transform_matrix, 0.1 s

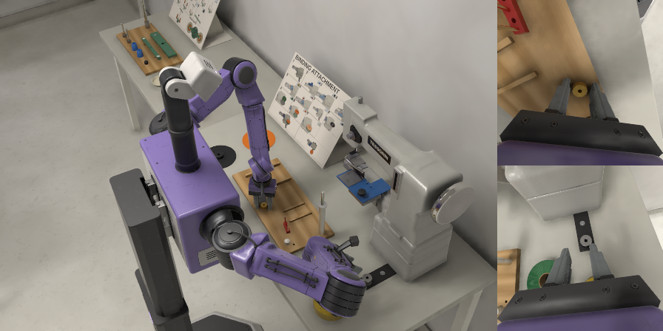R 455 -224 117, 64 3 -77, 4 -100 0, 34. L 349 207 30, 0 0 -100, -82 57 0, 36. Base. Camera -204 -1096 1627, 26 67 -70, 91 -42 -6
right matrix: 0.765 0.043 0.642 0.455 0.031 -0.999 0.029 -0.224 0.643 -0.002 -0.766 0.117; gripper: 0.034
left matrix: -0.575 -0.818 0.000 0.349 -0.818 0.575 0.004 0.207 -0.004 0.002 -1.000 0.030; gripper: 0.036
base: 0.000 0.000 0.000

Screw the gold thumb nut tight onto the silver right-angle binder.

right matrix: 0.765 0.043 0.642 0.455 0.032 -0.999 0.029 -0.224 0.643 -0.002 -0.766 0.117
left matrix: -0.575 -0.818 0.000 0.350 -0.818 0.575 0.004 0.207 -0.004 0.002 -1.000 0.030; gripper: 0.000
